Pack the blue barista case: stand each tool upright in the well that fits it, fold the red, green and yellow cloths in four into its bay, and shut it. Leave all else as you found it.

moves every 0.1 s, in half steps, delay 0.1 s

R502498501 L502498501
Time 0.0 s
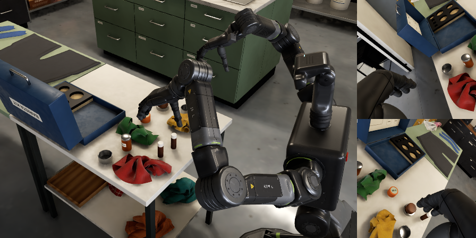C537 R536669561500600500409500542096t515488623i521606624m504606625r487607622l472604602e613654598 L491666471500600500591500458096t515512623i521394624m504394625r487393622l472396602e529660396

R506498502500504500500
R509498505500512500500
R512496510500522500500
R514494515500532500500
R518494516500538500500e507480490
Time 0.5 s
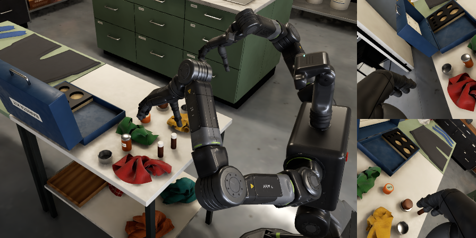C537 R538668563500600500414500552096t515488623i521606624m504606625r487607622l472604602e613654597 L491666471500600500591500458096t515512623i521394624m504394625r487393622l472396602e529660396

R518494516500540500500e515470486
R518496516502538501500e518464480
R518494516502538501500e518464480
R518496516500538500500e512470481
R518494518500538500500e507474481
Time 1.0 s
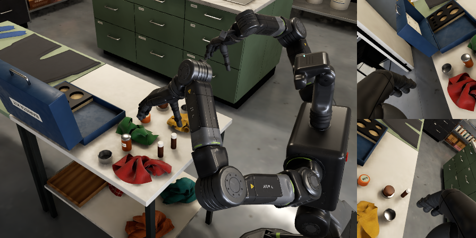C537 R542668567500600500437500578096t515488623i521606624m504606625r487607622l472604602e617646594 L491666471500600500591500458096t515512623i521394624m504394625r487393622l472396602e529660396

R518496518500540500500e508474479
R518494518500540500500e506474479
R518494516500538500500e501480482
R520496516500538500500e501482482
R518496516500538500500e504478478
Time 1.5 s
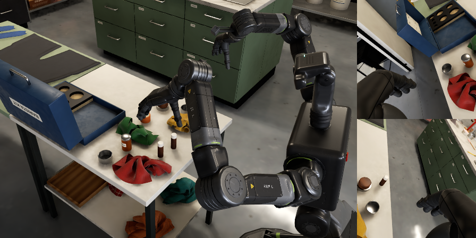C537 R546667571500600500467500595096t515488623i521606624m504606625r487607622l472604602e619640589 L491666471500600500591500458096t515512623i521394624m504394625r487393622l472396602e529660396

R518494518500538500500e502478478
R520494516501538498500e502478478 L504496499
R520496516501538498500e503476474
R518496516500538500500e508470467
R516496517500538500500e506470464
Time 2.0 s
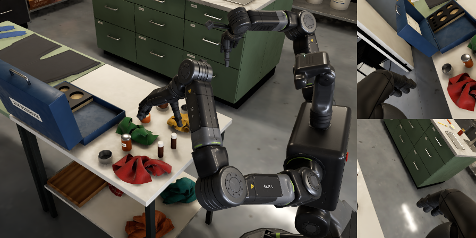C537 R550666576500600500501500600096t515488623i521606624m504606625r487607622l472604602e620634583 L491666471500600500591500458096t515512623i521394624m504394625r487393622l472396602e529660396

R518494518500538500500e506472464
R520494518502538501500e504474464
R520494516502540501500e503476461
R518496516500538500500e499478462
R514496515500534500500e495482465
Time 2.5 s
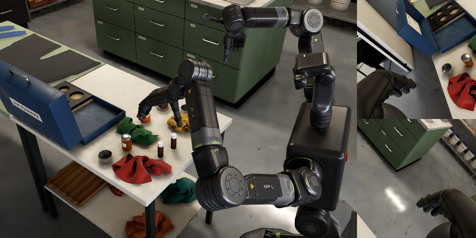C537 R554665580500600500535500594096t515488623i521606624m504606625r487607622l472604602e622627574 L491666471500600500591500458096t515512623i521394624m504394625r487393622l472396602e529660396

R513496512500526500500e495486474
R510496507500516500500e497492482
hold
hold
R502500501
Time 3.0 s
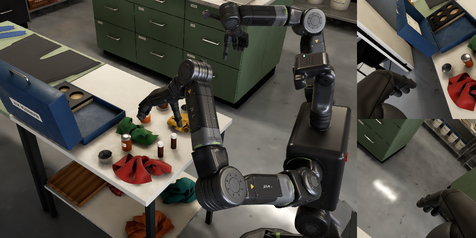C537 R556665582500600500550500587096t515488623i521606624m504606625r487607622l472604602e622624568 L491666471500600500591500458096t515512623i521394624m504394625r487393622l472396602e529660396

hold
hold
R504498501
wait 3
B499497500
B498487500
B495475500
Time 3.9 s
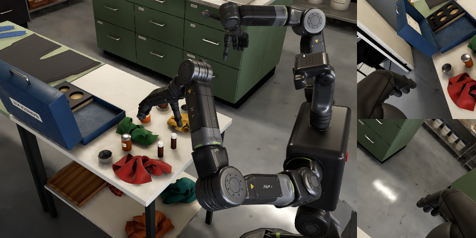C537 R556665582500600500550500587096t515488623i521606624m504606625r487607622l472604602e622624569 L491666471500600500591500458096t515512623i521394624m504394625r487393622l472396602e529660397

R510500509 B493462500
B490451500
B489443500
B488438500
B488435500
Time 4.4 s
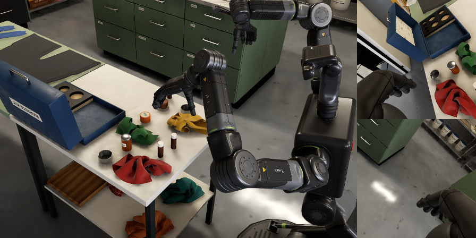C537 R569665600500600500550500587096t515488623i521606624m504606625r487607622l472604602e635624586 L504665489500600500591500458096t515512623i521394624m504394625r487393622l472396602e541659414

B488436500
B488439500
B489444499
B491452500
B493462500
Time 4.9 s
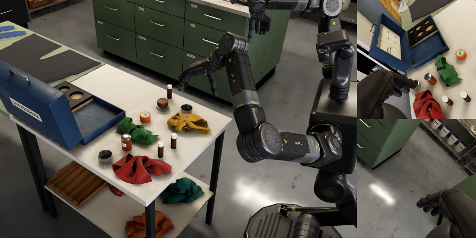C537 R589665627500600500550500587096t515488623i521606624m504606625r487607622l472604602e653624612 L523665516500600500591500458096t515512623i521394624m504394625r487393622l472396602e561660440

B495475500
B498487500
B499495502
B500494508
B499487516
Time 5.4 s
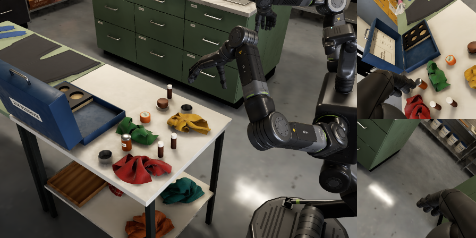C537 R595665636500600500550500587096t515488623i521606624m504606625r487607622l472604602e660624622 L530666525500600500591500458096t515512623i521394624m504394625r487393622l472396602e568660450

B498479525
B497472532
B498466539
B498460546
B497455552
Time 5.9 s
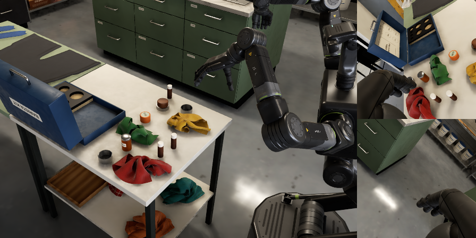C537 R591665639500600500541500591096t515488623i521606624m504606625r487607622l472604602e658624632 L537665522500600500594500467096t515512623i521394624m504394625r487393622l472396602e581659451

B497449559
B498445564
B498440570
B498437573
B498434578
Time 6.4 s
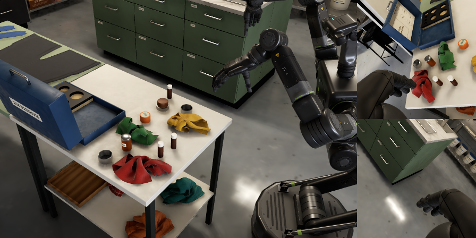C537 R580665644500600500521500598096t515488623i521606624m504606625r487607622l472604602e647624651 L552665518500600500599500488096t515512623i521394624m504394625r487393622l472396602e612660459

B498431582
B498429584
B498427585
B498425587
B498425586
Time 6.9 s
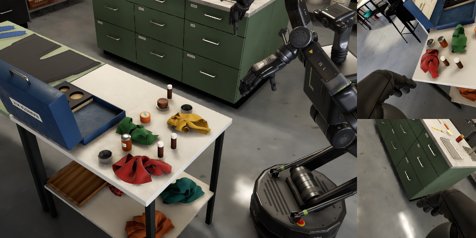C537 R565665646500600500491500600096t515488623i521606624m504606625r487607622l472604602e626624672 L575666517500600500598500518096t515512623i521394624m504394625r487393622l472396602e649660478

B498425587
B498427585
B498428584
B499430582
B499432579
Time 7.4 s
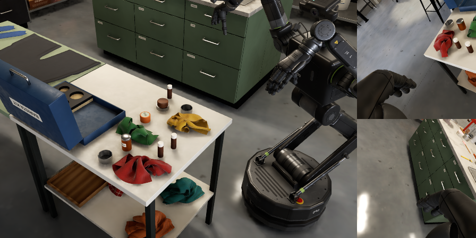C537 R548665644500600500461500592096t515488623i521606624m504606625r487607622l472604602e599624688 L598665525500600500588500547096t515512623i521394624m504394625r487393622l472396602e680660510

B498436575
B497440570
B497445564
B498449560
B498455553
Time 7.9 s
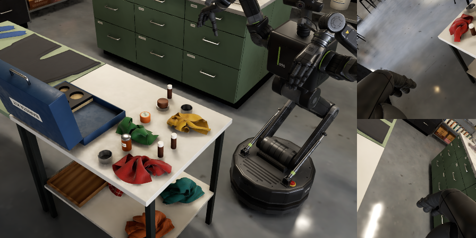C537 R535665638500600500438500578096t515488623i521606624m504606625r487607622l472604602e572624693 L614666536500600500573500569096t515512623i521394624m504394625r487393622l472396602e698660544

B498460547
B498466540
B498473532
B498479524
B498485517
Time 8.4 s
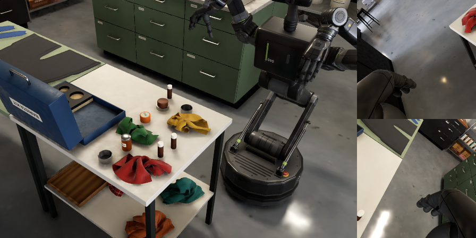C537 R528665633500600500426500567096t515488623i521606624m504606625r487607622l472604602e556624693 L622665545500600500561500580096t515512623i521394624m504394625r487393622l472396602e704660566

B499492510
B500496503
B501493500
B501485500
B502476500
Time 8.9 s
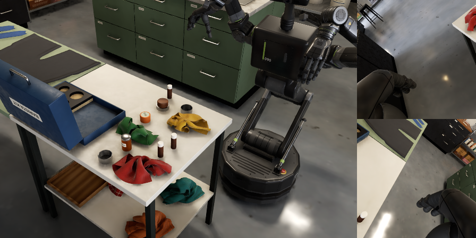C537 R526665631500600500424500565096t515488623i521606624m504606625r487607622l472604602e551624694 L624666547500600500558500582096t515512623i521394624m504394625r487393622l472396602e704660571

B503467499
B503459499
B503452500
B504446500
B505441500
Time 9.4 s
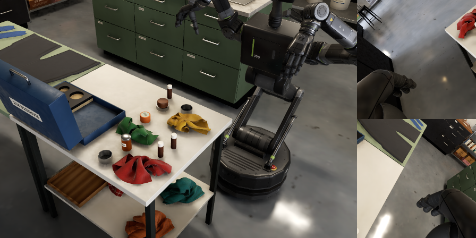C537 R510665641500600500424500565096t515488623i521606624m504606625r487607622l472604602e536624703 L608666557500600500558500581096t515512623i521394624m504394625r487393622l472396602e688659580

B505437500
B506433500
B506430500
B506427499
B506426500
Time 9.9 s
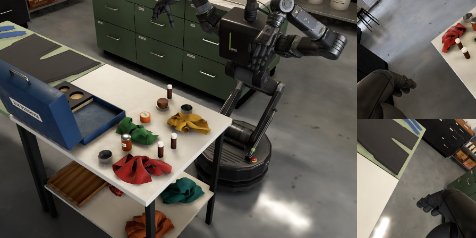C537 R482665658500600500424500565096t515488623i521606624m504606625r487607622l472604602e507624720 L579666574500600500558500581096t515512623i521394624m504394625r487393622l472396602e659660597

B506427499
B506429500
B505431500
B505434500
B505438499
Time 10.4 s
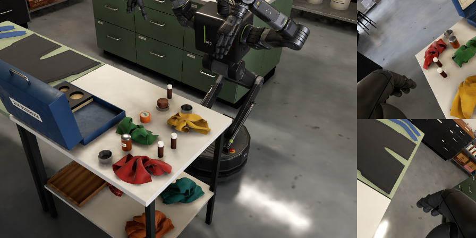C537 R449665678500600500424500565096t515488623i521606624m504606625r487607622l472604602e475624740 L546666593500600500558500581096t515512623i521394624m504394625r487393622l472396602e627660617

B505443499
B504449500
B503456500
B503463500
B502471500
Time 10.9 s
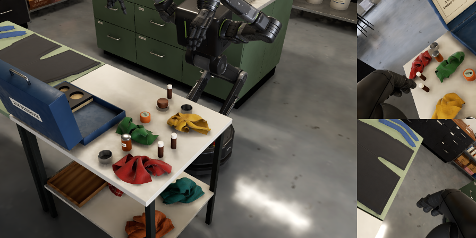C537 R424665693500600500424500565096t515488623i521606624m504606625r487607622l472604602e450624755 L521666608500600500558500581096t515512623i521394624m504394625r487393622l472396602e602660632

B502479500
B501487500
hold
hold
hold
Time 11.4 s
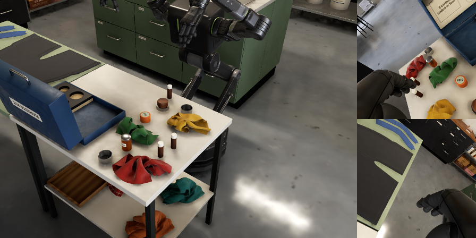C537 R415665698500600500424500565096t515488623i521606624m504606625r487607622l472604602e442624760 L512666613500600500558500581096t515512623i521394624m504394625r487393622l472396602e594660637

hold
hold
hold
hold
hold
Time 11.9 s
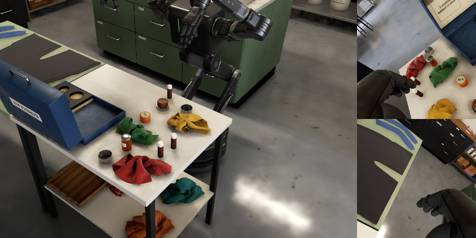C537 R416665698500600500424500565096t515488623i521606624m504606625r487607622l472604602e442624760 L513666613500600500558500581096t515512623i521394624m504394625r487393622l472396602e594660637

hold
R499500496499492502500
R495504488499484502500e486508498
R492510479499474504500e474516497
R489512472498466506500e465522498
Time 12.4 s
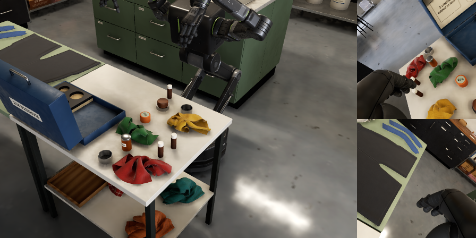C537 R416666696499600500419499559096t515488623i521606624m504606625r487607622l472604602e441625759 L513666613500600500558500581096t515512623i521394624m504394625r487393622l472396602e594660637

R488512469500462508500e465522498
R489512468500462508500
R491514468498462508500
R491512468498462506500
R488512469498460506500e474520505
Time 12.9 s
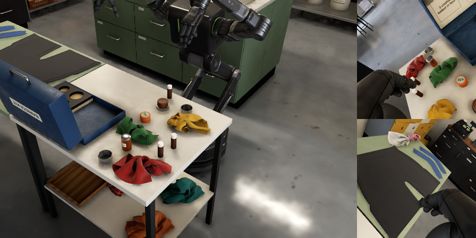C537 R413669687493600498405494530096t515488623i521606624m504606625r487607622l472604602e434629759 L513666613500600500558500581096t515512623i521394624m504394625r487393622l472396602e594660637

R488512469498462506500e466526503
R488514469498462508500e467526505
R489512468498462508500e468528503
R491514468498462508500e464532502
R490512470498462506500
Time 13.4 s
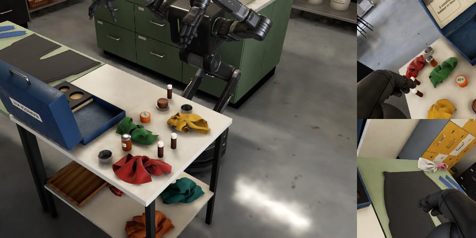C537 R409673678488599494401488495096t515488623i521606624m504606625r487607622l472604602e426635760 L513666613500600500558500581096t515512623i521394624m504394625r487393622l472396602e594660637

R488512469498462506500
R488512469498462506500
R489514468498462508500
R488514469498462508500
R488512469498462508500
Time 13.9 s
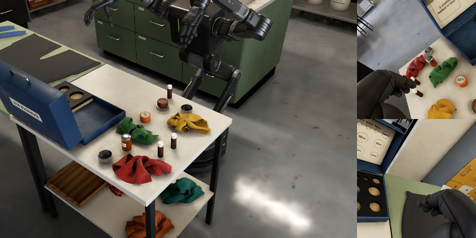C537 R406677669485598489409482463096t515488623i521606624m504606625r487607622l472604602e420642761 L513666613500600500558500581096t515512623i521394624m504394625r487393622l472396602e594660637

R488512469498462506500
R488512469498462506500e484522506
R488512469498462506500
R488512469498462508500
R488512469498464506500
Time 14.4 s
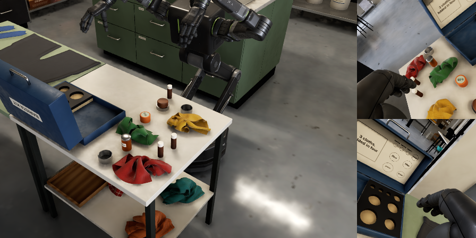C537 R403681660485597483428477434096t515488623i521606624m504606625r487607622l472604602e415648763 L513666613500600500558500581096t515512623i521394624m504394625r487393622l472396602e594660637

R491508474498470506500
R495506482497478503500
R498502493498488501500
hold
hold
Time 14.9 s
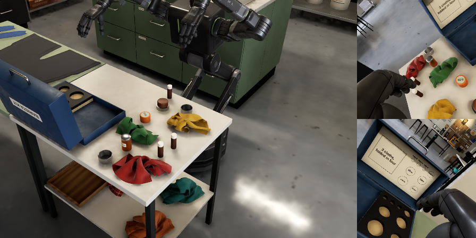C537 R401683655485597479443474422096t515488623i521606624m504606625r487607622l472604602e411653763 L513666613500600500558500581096t515512623i521394624m504394625r487393622l472396602e594660637

hold
hold
hold
R502496501
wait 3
B504500500
B514502500
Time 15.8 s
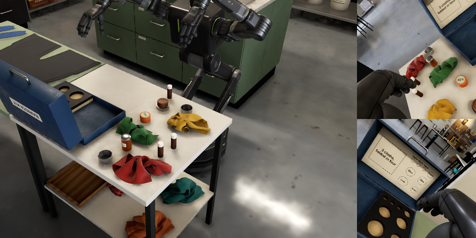C537 R401682655485597479443474422096t515488623i521606624m504606625r487607622l472604602e411653763 L513666613500600500558500581096t515512623i521394624m504394625r487393622l472396602e594660637

R500500500 B528503500
B541505500
B549506500
B549506500
B543505500
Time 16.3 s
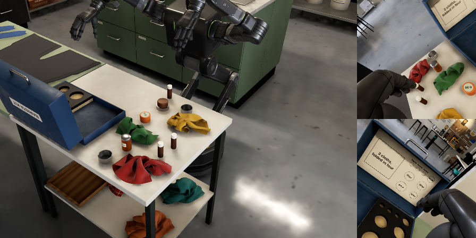C537 R394683642485597479443474422096t515488623i521606624m504606625r487607622l472604602e404653749 L506666600500600500558500581096t515512623i521394624m504394625r487393622l472396602e586660623

B531503500
B517502500
hold
hold
hold
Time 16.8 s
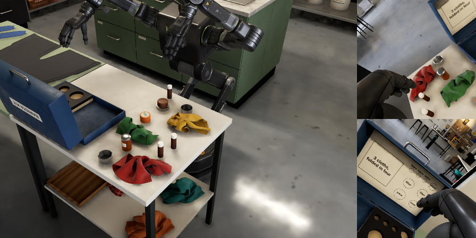C537 R387683629485597479443474422096t515488623i521606624m504606625r487607622l472604602e397653737 L499666587500600500558500581096t515512623i521394624m504394625r487393622l472396602e580660611

hold
hold
hold
hold
hold
